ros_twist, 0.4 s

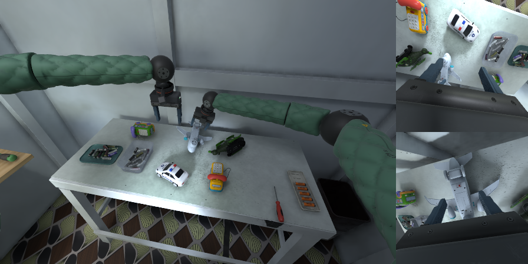R 891 134 111, 18 32 -93, 5 -95 -32, 76. L 685 232 291, 0 0 -100, 0 100 0, 84. Base. Head 9 39. Camera 150 18 685, 76 13 -64, 16 -99 0

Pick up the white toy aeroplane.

right_twist: {linear: {x: 0.011, y: 0.037, z: -0.082}, angular: {x: 0.04, y: 0.04, z: 0.09}}
right_gripper: {position: 0.076}
left_twist: {linear: {x: -0.001, y: -0.001, z: 0.001}, angular: {x: 0.00, y: 0.00, z: 0.00}}
left_gripper: {position: 0.084}
cmd_vel: {linear: {x: 0.000, y: 0.000}, angular: {z: 0.000}}
head: {pan: 0.00, tilt: 0.00}
